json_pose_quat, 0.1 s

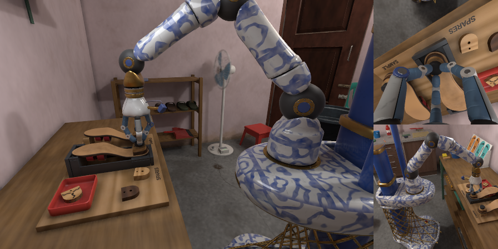R 550 -53 98, 1 0 -100, 66 75 1, 19, tips 0 -16 143, 16 8 145, -16 10 145. Base. Camera 365 540 375, 3 -94 -35, -100 -3 -1
{"arm": {"position": [0.550, -0.053, 0.098], "rotation": [0.005, 0.351, 0.936, 0.003], "gripper": 0.019, "thumb": [0.000, -0.016, 0.143], "index": [0.016, 0.008, 0.145], "middle": [-0.016, 0.010, 0.145]}, "base": [0.000, 0.000, 0.000]}

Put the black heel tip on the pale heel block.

{"arm": {"position": [0.550, -0.055, 0.092], "rotation": [0.001, 0.574, 0.819, 0.001], "gripper": 0.005, "thumb": [0.000, -0.004, 0.137], "index": [-0.005, -0.003, 0.132], "middle": [0.004, -0.002, 0.132]}}
